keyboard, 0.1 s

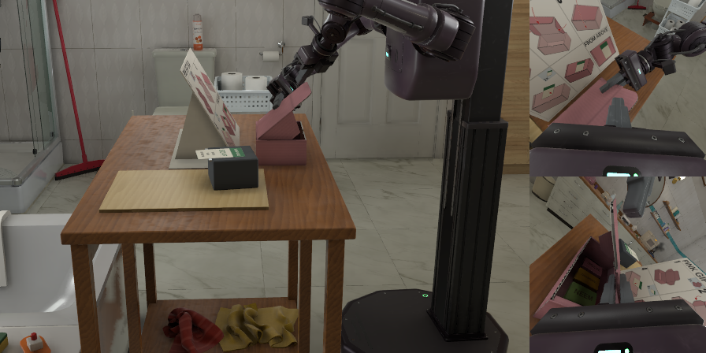R 39 435 1916, -22 22 -95, -64 -77 -3, 7. L 102 344 1888, -40 74 53, 80 0 61, 0. Base. Camera 1356, 0 32 95, 100 0 0

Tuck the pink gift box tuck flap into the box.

R> x7 L> d9 f11 s1 e1
